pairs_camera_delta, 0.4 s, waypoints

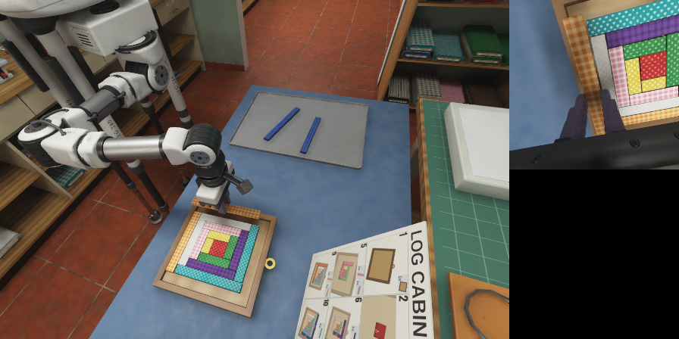R -81 93 661, 9 64 77, -29 75 -59, 20. Base. Camera 638, -9 -64 -77

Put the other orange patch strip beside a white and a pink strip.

position x=+3 y=+11 z=+16 rotation rx=-0.2 ry=-0.1 rz=+0.7 grip=-20
